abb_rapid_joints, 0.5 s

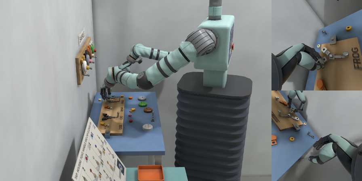R joints 33 20 -13 78 57 -81 10, 565 -179 934, 0 0 -100, 86 50 -1, 31, tips 12 17 104, 20 61 105, 5 61 105. L joints 48 18 -45 61 52 -60 32, 579 64 888, -3 1 -100, -89 45 3, 15, tips 12 -23 106, 20 -51 105, 5 -51 104. Torso joints 372. Base. Camera -176 1676 1639, 31 -88 -37, -94 -33 -1
T_ROB_R: MoveAbsJ [33.5,19.6,-13.0,77.8,57.5,-80.5,10.3], vmax, fine, tool0;
T_ROB_R: g_MoveTo 31.0;
T_ROB_R: Set_thumb [12.3,17.4,104.1];
T_ROB_R: Set_index [19.8,60.9,105.4];
T_ROB_R: Set_middle [5.4,61.1,105.2];
T_ROB_L: MoveAbsJ [48.1,18.0,-45.1,60.9,52.2,-59.9,31.7], vmax, fine, tool0;
T_ROB_L: g_MoveTo 15.2;
T_ROB_L: Set_thumb [12.0,-23.3,106.0];
T_ROB_L: Set_index [20.1,-50.7,104.9];
T_ROB_L: Set_middle [5.5,-51.5,104.0];
Set_torso [372.0];
Set_base [0.0,0.0,0.0];

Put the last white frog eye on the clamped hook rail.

T_ROB_R: Set_thumb [12.3,16.9,104.5];
T_ROB_R: Set_index [19.8,61.1,105.4];
T_ROB_R: Set_middle [5.4,61.4,105.2];
T_ROB_L: MoveAbsJ [48.5,16.4,-45.7,56.4,52.6,-57.2,28.7], vmax, fine, tool0;
T_ROB_L: g_MoveTo 0.2;
T_ROB_L: Set_thumb [13.6,-35.1,103.5];
T_ROB_L: Set_index [19.0,-45.3,103.2];
T_ROB_L: Set_middle [5.2,-47.3,102.4];
Set_base [0.0,-0.1,0.0];
